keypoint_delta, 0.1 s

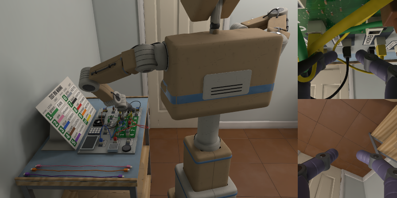R 437 541 1277, -7 98 16, -89 0 -45, 26, tips 0 -21 146, 0 21 147. L -170 727 1295, 6 68 73, -100 0 8, 26, tips 0 20 146, 0 -22 147. Base. Camera 772, -2 45 89, 100 5 0

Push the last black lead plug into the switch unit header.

R500500499504500503496500499t500499500i500501500 L494465487513506495504506492t500501500i500502500 B500500500
